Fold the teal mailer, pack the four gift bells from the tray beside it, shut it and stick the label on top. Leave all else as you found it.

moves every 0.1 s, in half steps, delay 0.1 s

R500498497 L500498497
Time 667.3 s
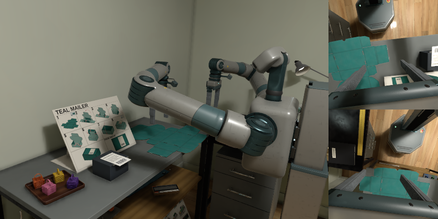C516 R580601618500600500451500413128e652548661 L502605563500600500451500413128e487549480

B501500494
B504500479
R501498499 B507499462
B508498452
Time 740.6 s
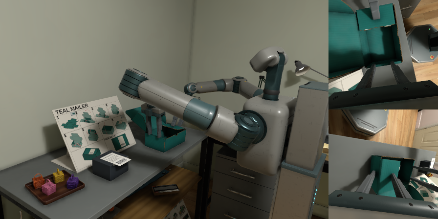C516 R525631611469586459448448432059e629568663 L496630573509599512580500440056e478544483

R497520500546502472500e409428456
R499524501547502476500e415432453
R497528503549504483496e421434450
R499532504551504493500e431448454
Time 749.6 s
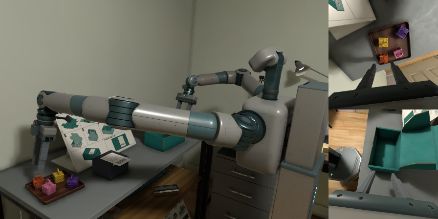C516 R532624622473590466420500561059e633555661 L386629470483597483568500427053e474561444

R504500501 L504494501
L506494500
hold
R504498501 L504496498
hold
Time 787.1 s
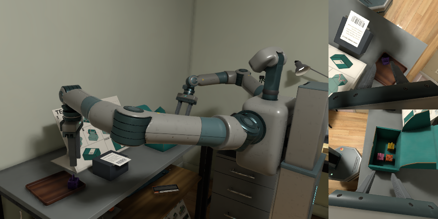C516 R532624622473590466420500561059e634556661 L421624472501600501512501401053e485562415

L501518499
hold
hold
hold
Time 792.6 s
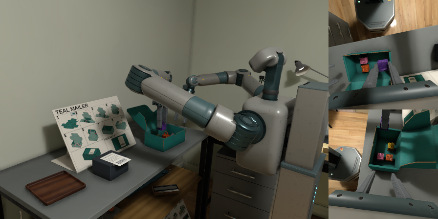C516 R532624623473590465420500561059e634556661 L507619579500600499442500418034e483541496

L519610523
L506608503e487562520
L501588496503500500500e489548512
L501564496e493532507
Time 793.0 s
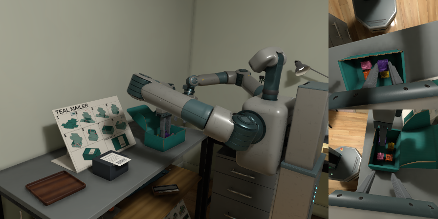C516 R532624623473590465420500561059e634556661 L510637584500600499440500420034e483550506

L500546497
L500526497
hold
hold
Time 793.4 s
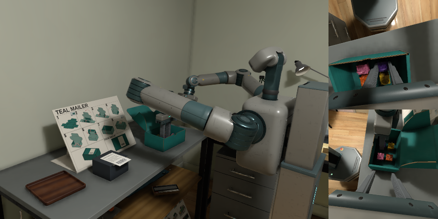C516 R532624623473590465420500561059e634555661 L510645584500600500440500420035e482555507

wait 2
L499500499
L497500497
hold
L498500496
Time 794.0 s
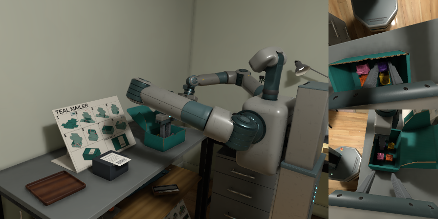C516 R532624623473590465420500561059e634555661 L510645584500600500440500420034e482555507

hold
hold
hold
L500500497500500500516
hold
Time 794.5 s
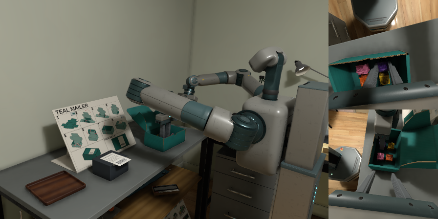C516 R532624623473590465420500561059e634556661 L510645584500600500440500420037e482555507

hold
hold
L500492497
L500478497
L500452497
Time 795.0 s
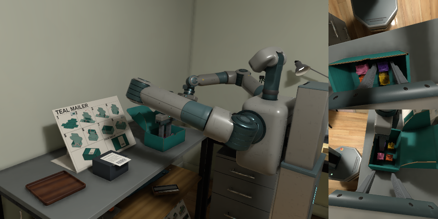C516 R532624623473590465420500561059e634555661 L510645584500600500440500420050e482555507

L501420499
L499394501501498499500
L493378507504494498500e514442485
L479384522508482494494e512452487
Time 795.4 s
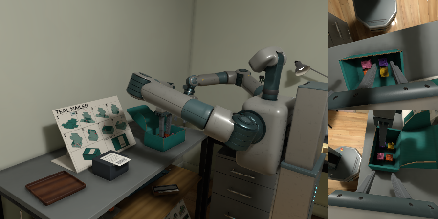C516 R532624623473590465420500561059e634555661 L510631584500600500440500420050e483549505

L461406548515466490500e507472490
L441434568521450487496
L432452581525442485500
R497502494 L431458583526440484495
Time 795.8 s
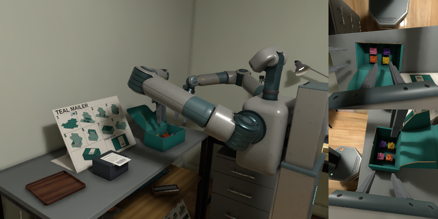C516 R532624623473590465420500561059e634556661 L502615593505599510459511409040e484543502

R493508488 L431460583528440485500
R485516478 L431460583528440485495
R478524471 L429462584528440485500e503510517
R479530470 L431462586529440483495e505508521
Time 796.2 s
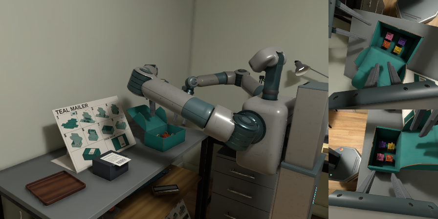C516 R530626621473590465420500560059e632556661 L490608608508596528496528404030e484545503

R488534478 L429462584528440485500
R500534489 L432460584528440485495
R503530494 L432460584528440485500
R506530497 L432462584528440485495
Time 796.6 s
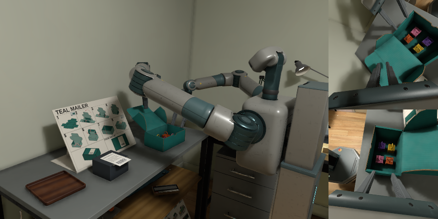C516 R528631618473590465420499561059e628558661 L477601623504589545533542415020e485546507

R506532497 L428466586528440485500
L431486583526446486500
L439522571521458489500
L451550553514472494500
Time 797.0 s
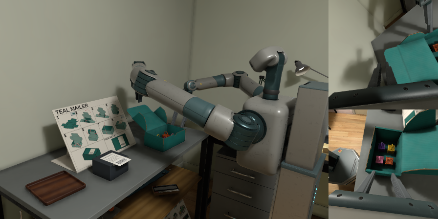C516 R528631618472589464420499561059e629559661 L465597637494581558563548439015e488548514

L468558531
L484544515
hold
hold
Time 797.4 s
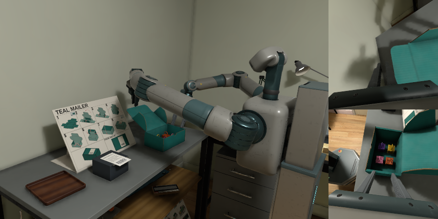C516 R528631618472589463420500561059e629559661 L459606643490579561569550447015e489555520

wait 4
L500500500
hold
hold
L500500500
hold
hold
L510506490
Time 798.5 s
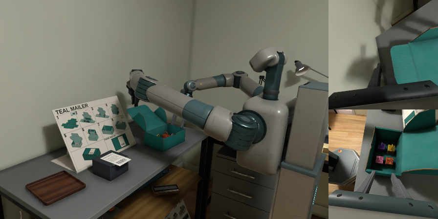C516 R528631618472589463420500561059e629559661 L459606643490579561569550447015e489555520

L518512484
L521504481
L516490482501498501500e495480482
Re487500496 L519474482504500504500e496466475
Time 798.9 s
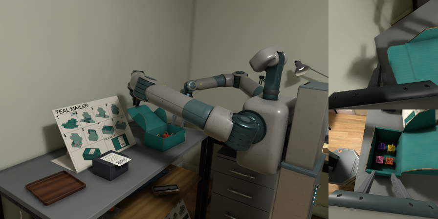C516 R528631618472589463420500561059e629559661 L462607641490579561569550448015e487554517

L525468479507500510500e495458462
L529466475512500517500
L534472472515500519500
L539478470515500519500
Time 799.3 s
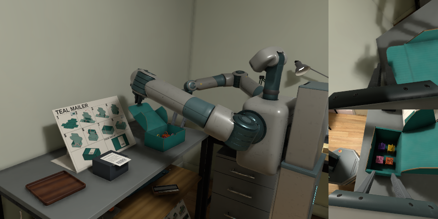C516 R528631617472589463420500560059e629558661 L465602638485575565566556450014e486547510

L544486470513502518500
L548496469510502515500
L551506466507502512500
L551516466504502507500
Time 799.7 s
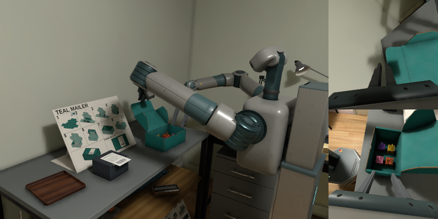C516 R529631617472589463420500560059e629558661 L471597633475565571558569457013e486537502

L548514469e499488480
L547504467494502492500e507478484
L550490464487500482500
L553476461479500472500
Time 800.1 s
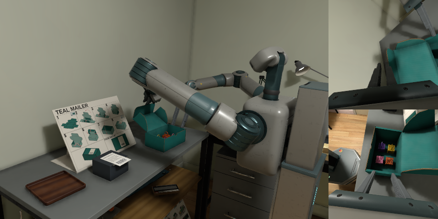C516 R528631617472589463420500560059e629559661 L479598627474563573556571458015e487534497

L555470461475500468513
L553468461473502467500
L551472463472502466516
L550482464473502464500
